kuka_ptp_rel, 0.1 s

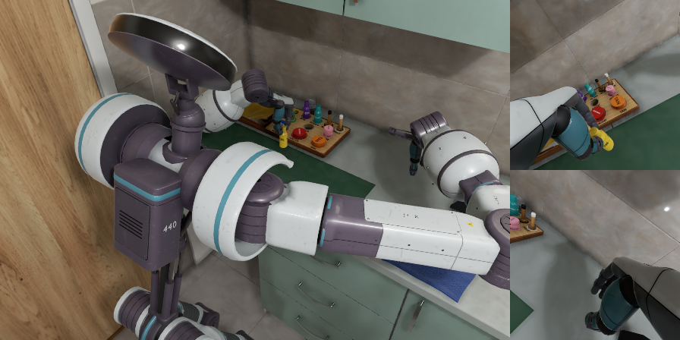R joints 102 71 -89 110 -120 56 -136, 716 -371 113, 0 0 -100, 100 7 0, 40, tips 21 28 153, 30 88 154, 6 88 155. L joints 59 33 -38 125 30 -102 50, 642 104 127, -1 -5 -100, -100 2 1, 6, tips 21 -39 153, 24 -74 155, 9 -56 78. Torso joints 502. Base. Camera -392 -560 1004, 59 46 -66, 58 -81 -5

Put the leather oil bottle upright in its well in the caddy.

R: GRIP(40.1)
L: PTP_REL {A1 0.80, A2 0.14, A3 0.59, A4 -1.88, A5 1.39, A6 1.37, A7 -2.19}
L: GRIP(0.0)
